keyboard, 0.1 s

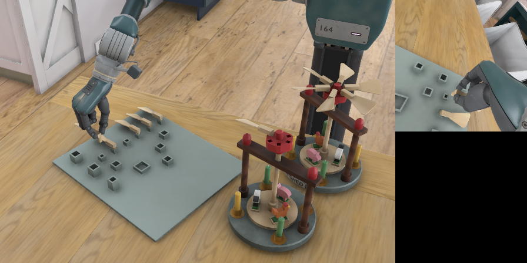R -253 774 983, 7 100 -5, -76 2 -65, 0, tips 15 36 124, 17 56 126, 6 44 68, -9 40 60, -21 40 55. Base. Camera 869, 0 62 79, 100 0 0

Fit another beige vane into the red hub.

> d5 r21 s2 e4
